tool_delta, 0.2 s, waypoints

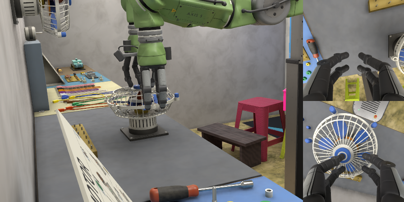R -45 182 1075, -1 100 0, 62 1 -78, 41, tips 18 -28 145, 18 30 147, -18 29 147, -18 -30 147. L -6 196 858, 0 100 0, -9 0 100, 22, tips 19 19 146, 18 -19 147, -18 -19 146, -18 18 147. Base. Camera 355, -1 22 98, 100 7 0

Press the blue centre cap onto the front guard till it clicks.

R505500521498501500501t500498501i500500500m500500500r500500500 L501500501500500500499i500500500m500500500r500500500 B500500500
